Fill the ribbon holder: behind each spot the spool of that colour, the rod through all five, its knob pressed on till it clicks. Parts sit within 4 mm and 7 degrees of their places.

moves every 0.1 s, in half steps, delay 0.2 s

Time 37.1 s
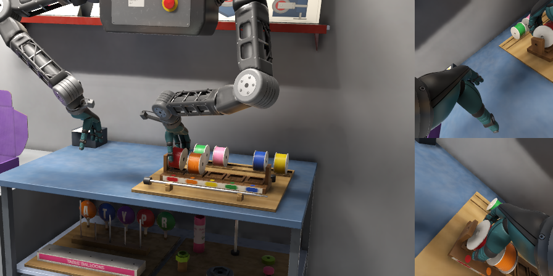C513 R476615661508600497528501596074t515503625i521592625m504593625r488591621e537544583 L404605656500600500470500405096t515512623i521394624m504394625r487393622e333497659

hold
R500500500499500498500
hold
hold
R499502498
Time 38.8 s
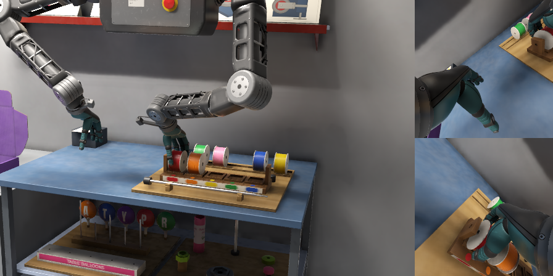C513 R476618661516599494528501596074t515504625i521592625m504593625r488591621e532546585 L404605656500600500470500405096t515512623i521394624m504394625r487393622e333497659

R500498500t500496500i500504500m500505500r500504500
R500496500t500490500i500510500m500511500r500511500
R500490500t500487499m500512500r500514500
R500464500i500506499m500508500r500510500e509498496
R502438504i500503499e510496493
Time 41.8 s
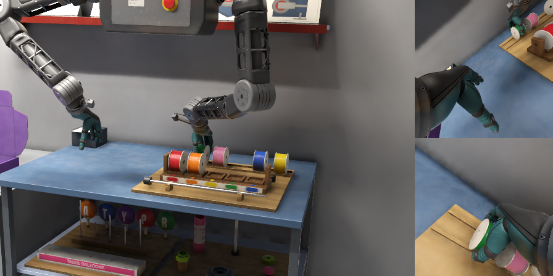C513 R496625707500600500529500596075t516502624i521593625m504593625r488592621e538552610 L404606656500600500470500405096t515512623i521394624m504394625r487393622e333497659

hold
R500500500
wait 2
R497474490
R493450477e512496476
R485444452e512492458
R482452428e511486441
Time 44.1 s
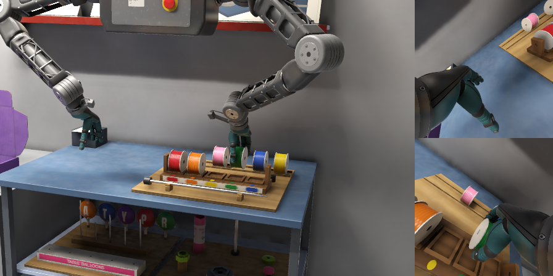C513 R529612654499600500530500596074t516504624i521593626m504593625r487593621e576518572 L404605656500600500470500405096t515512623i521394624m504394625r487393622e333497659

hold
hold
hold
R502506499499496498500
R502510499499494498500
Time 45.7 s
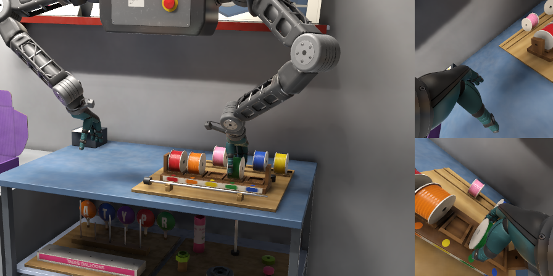C513 R527619645500600500527500596074t516504624i521593626m504593625r487593621e572518569 L404605656500600500470500405096t515512623i521394624m504394625r487393622e333497659

R500500500t500498500i500502500m500502500r500502500
R500498500t500496500i500504500m500504500r500504500
R500496500t500488500i500507501m500511500r500510500
R500488500t500485499i500506500m500511500r500509500
R500464500t500490498i500505499r500507500
R504442503t499497499i500505499r500504500
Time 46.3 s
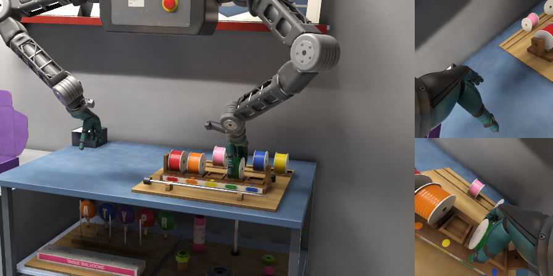C513 R526619645500600500527500596087t516497625i521598625m504599625r487599622e572518569 L404605656500600500470500405096t515512623i521394624m504394625r487393622e333497659

R520430517
R539432534e556460526
R560458553e556470539
R574490566500502500500e547486544
R578506570
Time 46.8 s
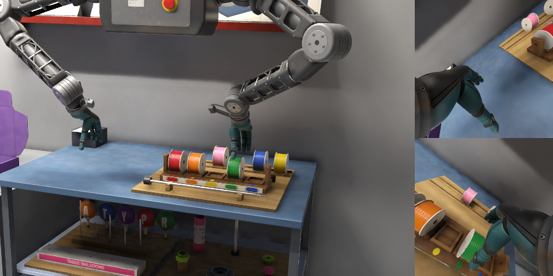C513 R531605649500600500527500596096t515488623i521606624m504606625r487607622e581510570 L404605656500600500470500405096t515512623i521394624m504394625r487393622e333497659

R581508571
R582508570500502500500
R582508570
R581508571503502501500
R577508569
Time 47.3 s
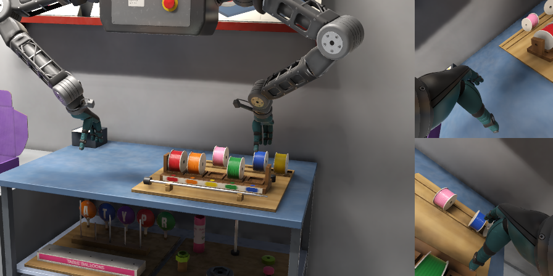C513 R552605667500600499528501596096t515488623i521606624m504606625r487607622e591508582 L404605656500600500470500405096t515512623i521394624m504394625r487393622e333497659

R564516555500502500500
R547524539
R523518520
hold
hold
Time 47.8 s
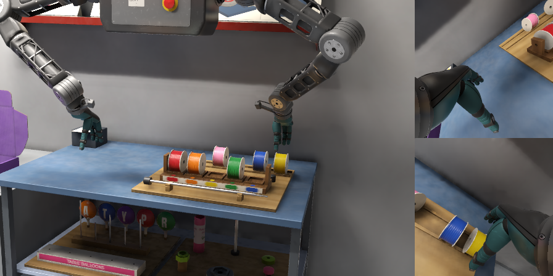C513 R569608682499600500530501596096t515488623i521606624m504606625r487607622e594510590 L404605656500600500470500405096t515512623i521394624m504394625r487393622e333497659

hold
R500540500t500505501i500492501m500494500r500494500
R500578500t500512501i500484501m500488500r500488500e467554505
R496578497t500514501i500486501m500488500r500489500
R500554500t500513500i500488500m500488500r500489500
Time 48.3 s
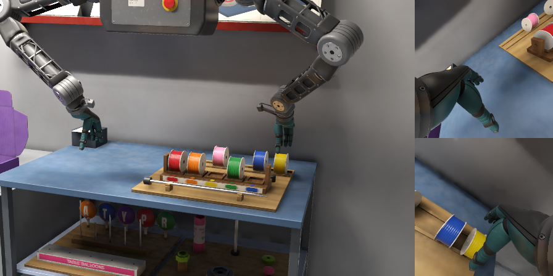C513 R572613684500600500530500596096t515489623i521604625m504605625r487605622e593513591 L404606656500600500470500405096t515512623i521394624m504394625r487393622e333497659

R502530499i500499500m500493500r500492500
R499516498t500504501i499497500m500501500
Rt500512502i499494501m500501500r500499500
Rt501519501i500490501m500499500r500499500
R501500497m500497500r500498500
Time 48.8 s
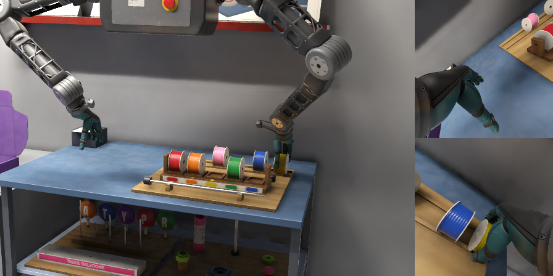C513 R571626684500600500529500596076t515500624i521591625m504592625r487591622e587522592 L404605656500600500470500405096t515512623i521394624m504394625r487393622e333497659

R501500497t501518500i500489500m500496500
hold
hold
R496474488i500488500
R492448475
R484444450
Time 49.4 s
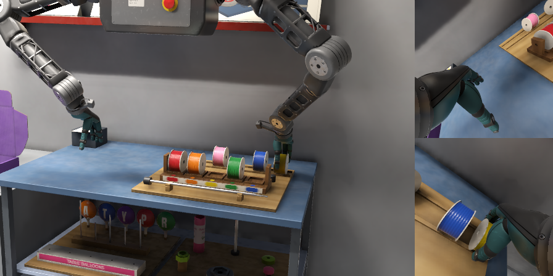C513 R571625684500600500529500596074t515502625i521591625m504592625r487592622e587522592 L404605656500600500470500405096t515512623i521394624m504394625r487393622e333497659

R474452430
R453464425e510450462
R435474438
R416484471
R404492497
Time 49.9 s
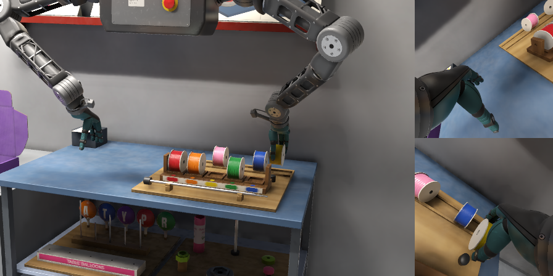C513 R565613670500600500530500595074t515502625i521591625m504592625r487592621e591509583 L404606656500600500470500405096t515512623i521394624m504394625r487393622e333497659

R399496513
R398496515
R398496515e439562499
R398498511e438558502
R401500498
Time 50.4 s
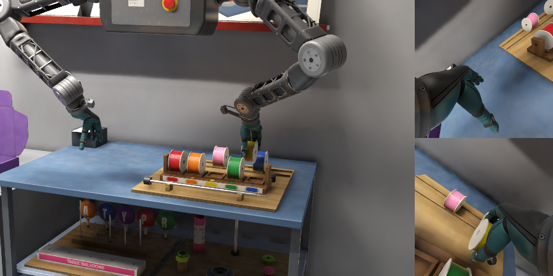C513 R537610668500600500530500595074t515502625i521591625m504592625r487592621e579520577 L404605656500600500470500405096t515512623i521394624m504394625r487393622e333497659

R407506480
R428514447
R452520423
R471522420e489476465
R479518437
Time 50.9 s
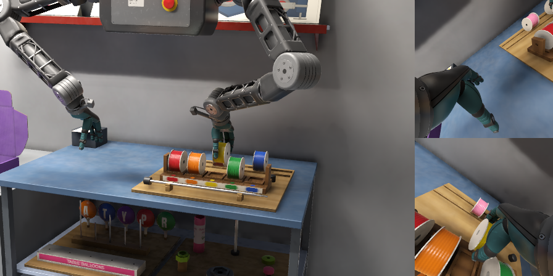C513 R515611664500600500530500595074t515502625i521591625m504592625r487592621e562530574 L404605656500600500470500405096t515512623i521394624m504394625r487393622e333497659

R489510465
R495502487
R500500500498500501500
hold
hold
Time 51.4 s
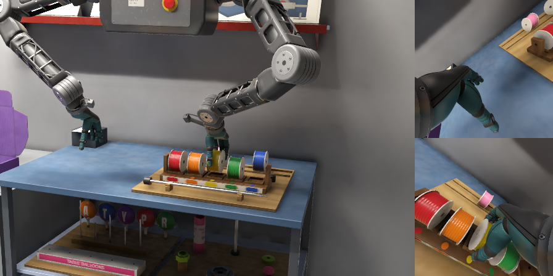C513 R510615650499600500530500595074t515502625i521591625m504592625r487592621e560526568 L404605656500600500470500405096t515512623i521394624m504394625r487393622e333497659

R500504500499498498500
R501508502
R501512502
R502514499
R502514499t499517500m500497500
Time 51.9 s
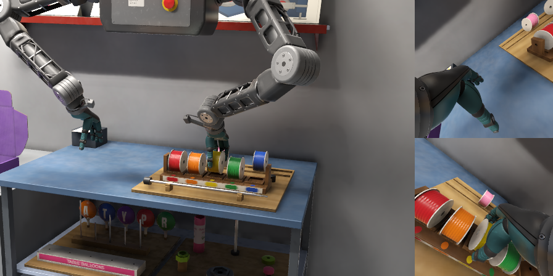C513 R510616651500600499529501596074t515502625i521591625m504592625r487592621e560527568 L404605656500600500470500405096t515512623i521394624m504394625r487393622e333497659

R500512500
hold
hold
hold
R501502502t500513501i500492501m500498500
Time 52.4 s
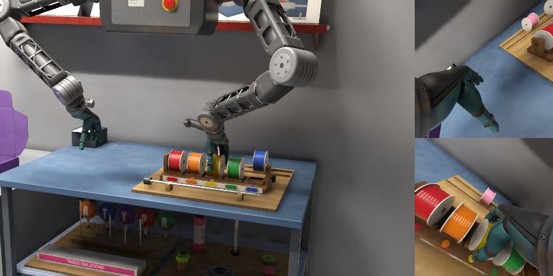C513 R510619651500600499529501596074t514502625i521591625m504592625r487592621e559528569 L404605656500600500470500405096t515512623i521394624m504394625r487393622e333497659

Rt500504500i500497500m500499500r500499500
R500500500t500499500i500501500m500501500r500501500
R499496498t500497500i500503500m500503500r500504500
R500494500t500496500i500505500m500506500r500506500
R500490500t500488499i500514499m500513500r500514500
R500468500i500511499r500511500
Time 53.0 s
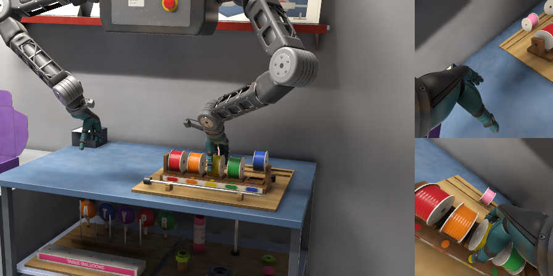C513 R510619651500600499529501596079t514500625i521593625m504593626r487593622e559528569 L404605656500600500470500405096t515512623i521394624m504394625r487393622e333497659

R503442501i500506499
R517428516e533478499
R537432533t501499500e544482512
R557460554502500499500e544492525
R571492565e543502537
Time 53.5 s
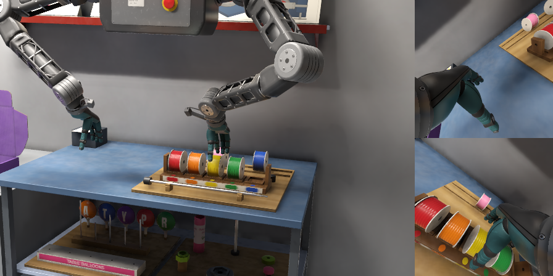C513 R511608652500600499529501596096t514488623i521606624m504606626r487606622e563524568 L404605656500600500470500405096t515512623i521394624m504394625r487393622e333497659

R576506571e541506542
R579508572e540504545
R578510570500502500500e539502546
R578510570
R576508571
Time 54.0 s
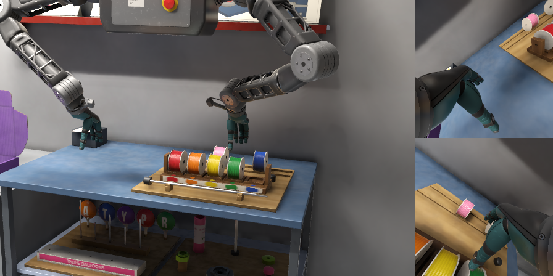C513 R530604669500600499529500596096t515488623i521606624m504606626r487606622e575524577 L404605656500600500470500405096t515512623i521394624m504394625r487393622e333497659

R575510570501500502500
R562518556
R544524538
R521518519
hold
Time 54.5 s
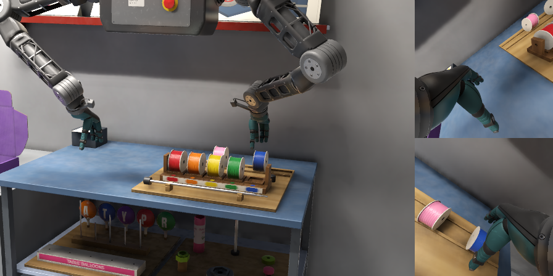C513 R550608687499600499529501596096t515488623i521606624m504606626r487606622e583525589 L404606656500600500470500405096t515512623i521394624m504394625r487393622e333497659

hold
hold
R500538500t500511501i500488501m500488500r500488500
R501572502
R498572501t500513501i500488500m500489500r500489500
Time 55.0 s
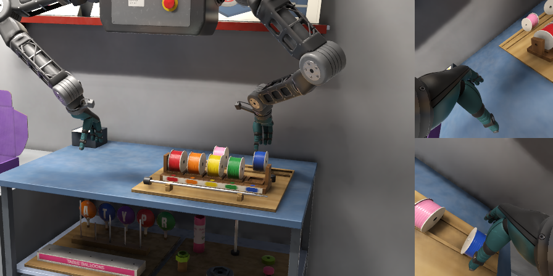C513 R552610689499600500529501596096t515488623i521606624m504606626r487606622e583526591 L404605656500600500470500405096t515512623i521394624m504394625r487393622e333497659

R500552500t499512500i500489500m500489500r500488500e480522510
R502532499t500503500i500499500m500499500r500494500
R501518497t500508501i500497501m500500499r500499500
Rt500517501i499494501m500500499r500499500
R498502496t500519501i499491501m500497500
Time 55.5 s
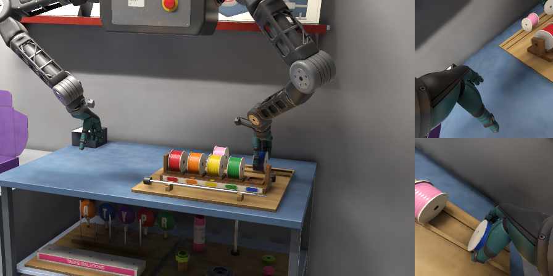C513 R552625690499600500529500596075t515501624i521591625m504591626r487591622e576532593 L404606656500600500470500405096t515512623i521394624m504394625r487393622e333497659

R499500498t501518500i499489500m500495500
R500498500m500494500
hold
hold
R497476490m500495500
R493454477
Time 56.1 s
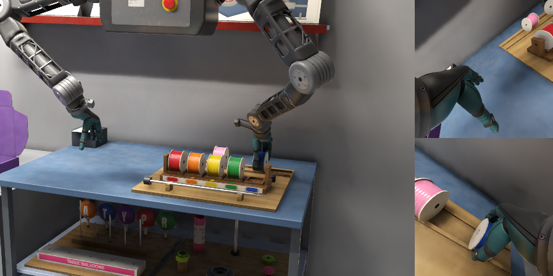C513 R552626690499600500529500596074t515503625i521592625m504592625r487592621e576533593 L404606656500600500470500405096t515512623i521394624m504394625r487393622e333497659

R490456449
R486468424
R484482410e510450444
R483492408e504452446
R483496408e498454447
